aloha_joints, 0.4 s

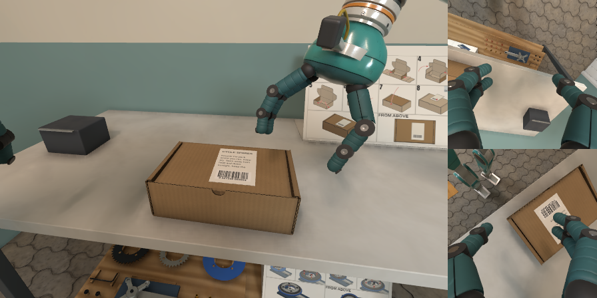R joints 58 48 -33 97 88 -96 9, 456 -143 939, -10 39 -91, 75 64 19, 91, tips 0 -55 146, 12 54 147, -12 54 147. L joints 58 67 -38 124 79 -101 -26, 400 246 964, 14 1 -99, -1 100 1, 92, tips 0 55 145, 12 -54 147, -12 -54 147. Torso joints 481. Base. Head -6 27. Camera 199 -10 1065, 88 -10 -46, -11 -99 0
[1.006, 1.174, -0.656, 2.171, 1.378, -1.756, -0.454, 0.73, 0.000, 0.055, 0.145, 0.012, -0.054, 0.147, -0.012, -0.054, 0.147, 1.004, 0.838, -0.580, 1.698, 1.537, -1.668, 0.152, 0.73, 0.000, -0.055, 0.146, 0.012, 0.054, 0.147, -0.012, 0.054, 0.147, 0.481, 0.000, 0.000, 0.000, -0.110, 0.477]

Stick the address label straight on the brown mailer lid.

[1.005, 1.173, -0.657, 2.171, 1.377, -1.756, -0.454, 0.73, 0.000, 0.055, 0.145, 0.012, -0.053, 0.147, -0.012, -0.055, 0.147, 1.025, 0.918, -0.608, 1.818, 1.501, -1.741, -0.037, 0.73, 0.000, -0.055, 0.146, 0.012, 0.054, 0.147, -0.012, 0.054, 0.147, 0.481, 0.000, 0.000, 0.000, -0.110, 0.477]
